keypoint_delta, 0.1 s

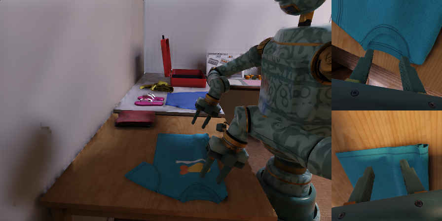R 169 410 909, -38 93 2, 92 38 -5, 44. L 149 411 518, -38 93 2, 92 38 -5, 44. Base. Camera 485, 1 35 94, 100 -2 0

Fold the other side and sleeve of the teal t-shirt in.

R457494502520516497534504497 L459495502531503500517513500
